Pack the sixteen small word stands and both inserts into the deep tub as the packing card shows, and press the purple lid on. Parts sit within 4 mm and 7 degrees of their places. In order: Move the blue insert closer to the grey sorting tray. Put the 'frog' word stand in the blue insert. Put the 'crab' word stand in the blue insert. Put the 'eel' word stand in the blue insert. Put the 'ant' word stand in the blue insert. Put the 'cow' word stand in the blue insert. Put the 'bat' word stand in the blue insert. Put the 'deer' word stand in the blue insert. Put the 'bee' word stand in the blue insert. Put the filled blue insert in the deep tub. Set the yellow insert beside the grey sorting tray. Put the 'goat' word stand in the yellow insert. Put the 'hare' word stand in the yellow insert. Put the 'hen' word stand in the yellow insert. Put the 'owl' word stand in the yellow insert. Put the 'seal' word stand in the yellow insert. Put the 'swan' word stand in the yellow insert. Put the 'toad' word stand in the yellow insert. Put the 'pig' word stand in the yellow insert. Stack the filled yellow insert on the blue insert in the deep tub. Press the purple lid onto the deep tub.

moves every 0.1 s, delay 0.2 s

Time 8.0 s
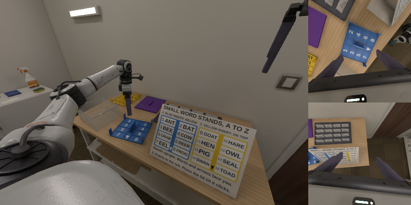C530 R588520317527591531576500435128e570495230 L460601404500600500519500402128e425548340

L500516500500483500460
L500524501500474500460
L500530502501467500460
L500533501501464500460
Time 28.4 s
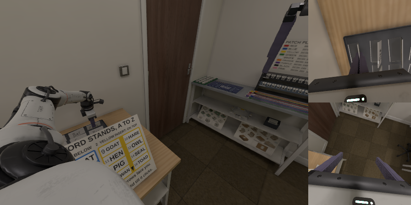C530 R588520317527591531576500435128e570495230 L390641408487598515563520425002e409546330

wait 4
L499501500
hold
hold
L500490500500500500500
L500477500
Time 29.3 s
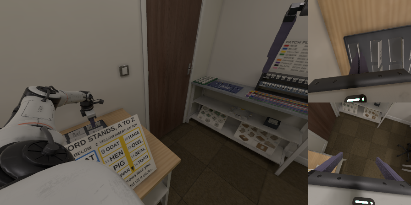C530 R588520317527591531576500435128e570495230 L389642409487598515563520425002e408546330

L499465500
L500460500
L500467500
L500479500
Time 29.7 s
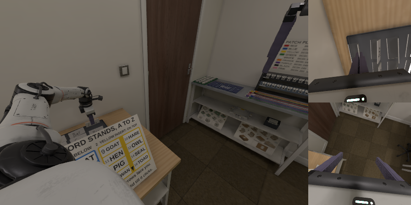C530 R588520317527591531576500435128e570495230 L389632408487598515563520425002e406542328

L500490500
hold
hold
hold
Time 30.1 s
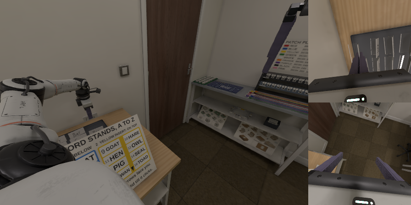C530 R588520317527591531576500435128e570495230 L389622408487598515563520425002e404538325

B498500500
B489500501
L500500500 B477500502
B464500503
B454500503
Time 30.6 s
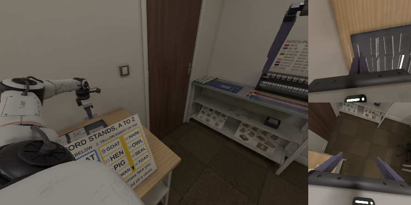C530 R588521316526591531576500435128e568495228 L389622408487598515563520425002e402538324

B446500504
B441500505
B438500505
B437499504
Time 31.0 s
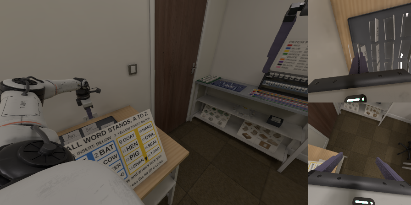C530 R588520317526591531576500435128e570495230 L389622408487598515563520425002e404538325

B439499504
B443500505
B450500504
B458500503
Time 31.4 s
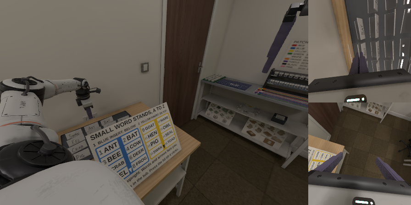C530 R588520317527591531576500435128e568495228 L389622409487598515563520425002e401538324

B468500502
B480500502
B491500502
B492500510
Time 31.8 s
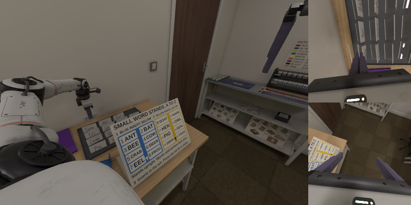C530 R588520317527591531576500435128e571495230 L389622409488598515563520425002e404538326

B481499526
R497499499 L497500498 B467499543
B458498553
R495497499 L496499498 B457498553
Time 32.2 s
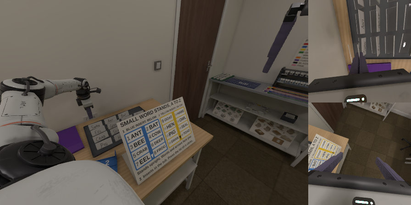C530 R588521316526592531576500435128e567495229 L389622408487598514563520425002e399538322

B464499545
L502499501 B477499530
R504502501 L503501502 B491499512
R505502501 L505501502
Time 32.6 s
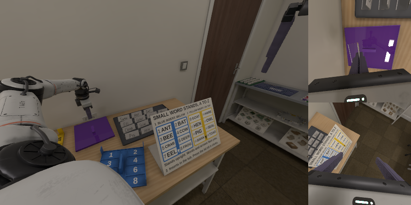C530 R588520317527591531576500435128e570495231 L389622408488598515564520425002e404538326

hold
hold
hold
hold
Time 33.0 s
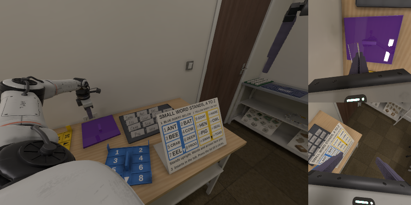C530 R588520317527591531576500435128e570495230 L389622408487598515563520425002e403538325

hold
hold
hold
L508500492498502500500
